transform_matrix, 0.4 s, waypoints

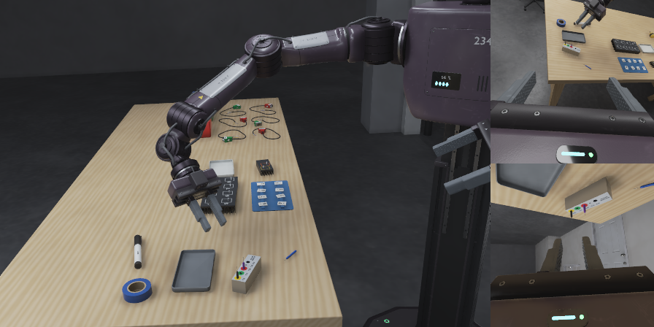R 600 -387 132, 26 74 -62, -94 34 0, 30. L 478 55 309, 27 -82 -51, -90 -40 17, 110. Camera 1292 208 647, -75 -54 -38, -57 82 -5
right matrix: -0.209 -0.941 0.264 0.600 -0.587 0.337 0.736 -0.387 -0.782 -0.001 -0.623 0.132; gripper: 0.030
left matrix: 0.347 -0.898 0.269 0.478 -0.413 -0.404 -0.816 0.055 0.842 0.172 -0.511 0.309; gripper: 0.110

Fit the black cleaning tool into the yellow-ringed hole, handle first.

done
